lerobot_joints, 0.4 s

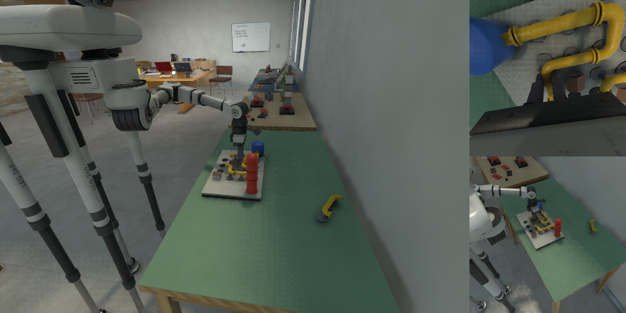R joints -95 92 100 120 94 80 -21, 581 244 50, 1 0 -100, -7 -100 0, 16. Torso joints 629. Base. Camera 664 -664 538, -11 87 -47, 99 10 -3
{"j1.pos": -95.1, "j2.pos": 91.6, "j3.pos": 99.7, "j4.pos": 119.8, "j5.pos": 93.7, "j6.pos": 80.4, "j7.pos": -21.0, "grip.pos": 15, "t1.pos": 628.7, "forward.pos": 0.0, "left.pos": 0.0, "turn_left.pos": 0.0}

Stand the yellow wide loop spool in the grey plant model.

{"j1.pos": -95.2, "j2.pos": 92.5, "j3.pos": 98.5, "j4.pos": 120.3, "j5.pos": 92.6, "j6.pos": 81.0, "j7.pos": -21.2, "grip.pos": 25, "t1.pos": 628.7, "forward.pos": 0.0, "left.pos": 0.0, "turn_left.pos": 0.0}
